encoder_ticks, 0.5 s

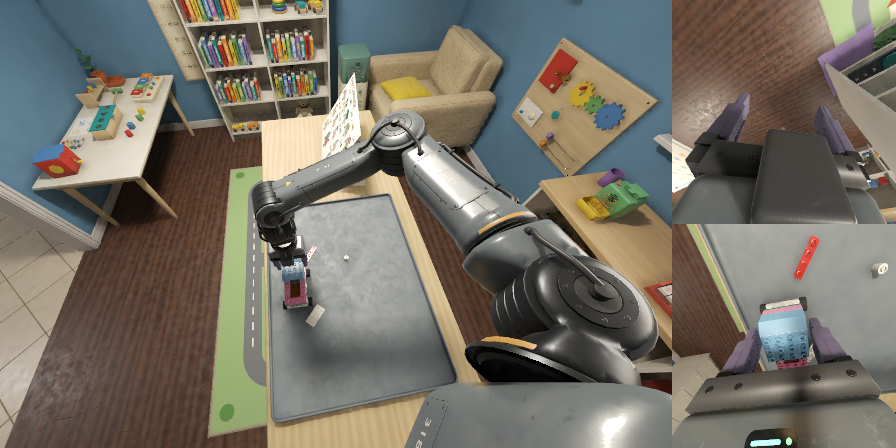R joints 83 39 -107 93 -69 -6 10, 486 -231 126, 0 0 -100, -73 -68 0, 68. L joints -12 109 -51 105 -25 5 101, 207 611 98, 0 0 -100, 0 -100 0, 94. Torso joints 564. Base. Head -55 58. Camera 200 -57 833, 31 -44 -85, -82 -58 0
2998,2493,832,3104,1261,1981,2164,68,1910,3287,1471,3243,1762,2104,3194,94,564,0,0,2048,1423,2704

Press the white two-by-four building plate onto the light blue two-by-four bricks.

3042,2512,809,3279,1243,1955,2074,79,1911,3289,1469,3244,1763,2105,3195,94,563,0,0,2048,1424,2704
